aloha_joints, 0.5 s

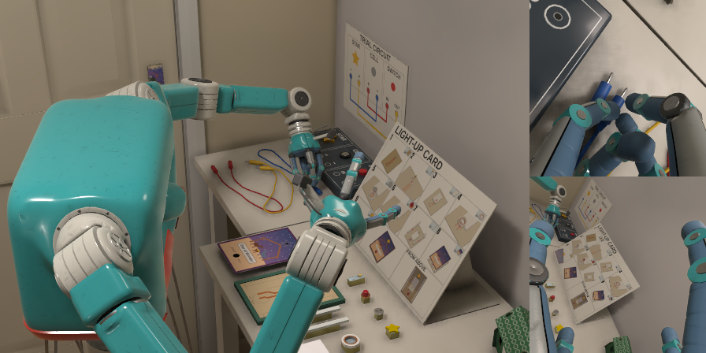R joints 36 46 8 118 106 -66 78, 438 -194 432, 32 94 -11, 94 -33 -12, 126, tips 0 -73 123, 72 0 123, 0 72 123, -72 0 123. L joints 28 67 -30 46 118 -85 73, 426 557 28, 15 -63 -76, 20 -73 65, 0, tips 0 18 123, 7 0 123, 0 17 79, -7 0 123. Torso joints 457. Base. Camera 290 -1390 1159, 1 87 -50, 100 -2 -2
[0.482, 1.167, -0.516, 0.795, 2.057, -1.486, 1.275, 0.00, 0.000, 0.018, 0.123, 0.007, 0.000, 0.123, 0.000, 0.017, 0.079, -0.007, 0.000, 0.123, 0.635, 0.810, 0.134, 2.058, 1.844, -1.145, 1.358, 1.00, 0.000, -0.073, 0.123, 0.072, 0.000, 0.123, 0.000, 0.072, 0.123, -0.072, 0.000, 0.123, 0.457, 0.000, 0.000, 0.000]

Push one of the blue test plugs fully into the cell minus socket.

[0.403, 1.184, -0.492, 0.877, 2.073, -1.443, 1.285, 0.00, 0.000, 0.018, 0.123, 0.007, 0.000, 0.123, 0.000, 0.017, 0.079, -0.007, 0.000, 0.123, 0.636, 0.810, 0.133, 2.059, 1.844, -1.145, 1.359, 1.00, 0.000, -0.073, 0.123, 0.072, 0.000, 0.123, 0.000, 0.072, 0.123, -0.072, 0.000, 0.123, 0.457, 0.000, 0.000, 0.000]
